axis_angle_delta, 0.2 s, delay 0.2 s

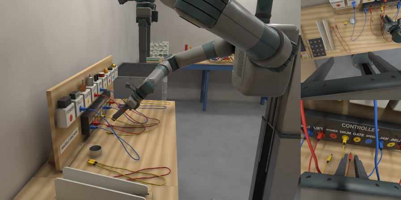R 737 -122 60, 71 0 -71, 0 -100 0, 24. L 532 228 457, 0 0 -100, 0 -100 0, 128. Base. Camera 439 1114 583, 8 -95 -31, -100 -8 1

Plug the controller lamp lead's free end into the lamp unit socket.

right position: 0.3 -0.1 -1.2; rotation: 0.01 -0.45 0.89 0.1
left position: 0.0 0.0 0.0
base: 0.0 0.0 0.0
